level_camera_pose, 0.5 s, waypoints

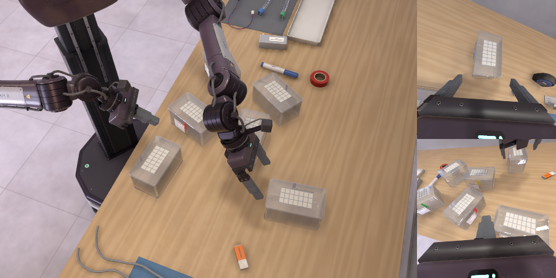R -187 891 705, 74 67 -2, -8 7 -99, 0. L 102 908 526, 49 82 -31, -24 -21 -95, 110. Camera 1032, -3 81 58, 100 4 0
R453723426574567498492507401000 L525727381549582469476479405110

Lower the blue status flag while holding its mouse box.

R453723426574567499492507401001 L533740376549582470476479405078
